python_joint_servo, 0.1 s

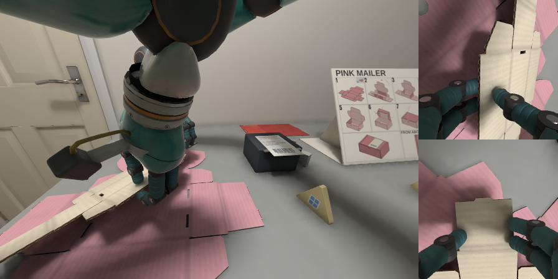R joints 98 51 -103 67 -64 87 20, 493 -268 863, -39 -7 -92, -91 -16 39, 46, tips 0 -33 145, 12 30 146, -12 31 146. L joints 103 9 -87 100 -118 93 125, 377 -115 885, 46 9 -88, 87 15 47, 9, tips 0 14 146, 12 -13 147, -12 -13 147. Torso joints 467. Base. Head -45 25. Camera 173 -65 1048, 64 -64 -42, -71 -71 0
right.servo_j([1.713, 0.883, -1.802, 1.169, -1.112, 1.517, 0.348])
right.gripper.move(0.046)
right.move_thumb(0.000, -0.033, 0.145)
right.move_index(0.012, 0.030, 0.146)
right.move_middle(-0.012, 0.031, 0.146)
left.servo_j([1.795, 0.159, -1.520, 1.752, -2.062, 1.625, 2.179])
left.gripper.move(0.009)
left.move_thumb(0.000, 0.014, 0.146)
left.move_index(0.012, -0.013, 0.147)
left.move_middle(-0.012, -0.013, 0.147)
torso.move(0.467)
base.move(0.000, 0.000, 0.000)
head.move(-0.785, 0.437)

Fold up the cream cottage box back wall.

right.gripper.move(0.031)
right.move_thumb(0.000, -0.019, 0.142)
right.move_index(0.012, 0.018, 0.144)
right.move_middle(-0.012, 0.020, 0.144)
left.gripper.move(0.000)
left.move_thumb(0.000, 0.008, 0.146)
left.move_index(0.012, -0.007, 0.147)
left.move_middle(-0.012, -0.007, 0.147)
